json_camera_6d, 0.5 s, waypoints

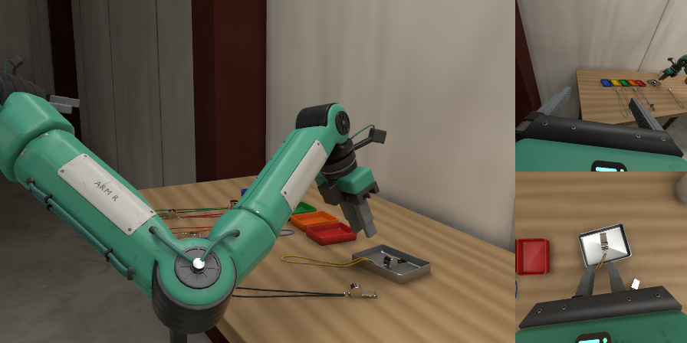R 190 101 1030, 39 85 35, 51 11 -85, 26. L -472 -166 1441, 98 13 17, 14 24 -96, 110. Camera 436, 0 -97 -25
{"right": {"position": [0.190, 0.101, 1.030], "rotation": [0.767, -0.509, 0.391, 0.510, 0.113, -0.853], "gripper": 0.026}, "left": {"position": [-0.472, -0.166, 1.441], "rotation": [0.167, -0.962, -0.214, 0.140, 0.238, -0.961], "gripper": 0.110}}

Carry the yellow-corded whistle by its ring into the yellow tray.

{"right": {"position": [0.227, 0.117, 1.033], "rotation": [0.879, -0.250, 0.407, 0.459, 0.209, -0.863], "gripper": 0.026}, "left": {"position": [-0.472, -0.166, 1.441], "rotation": [0.166, -0.963, -0.215, 0.140, 0.238, -0.961], "gripper": 0.110}}
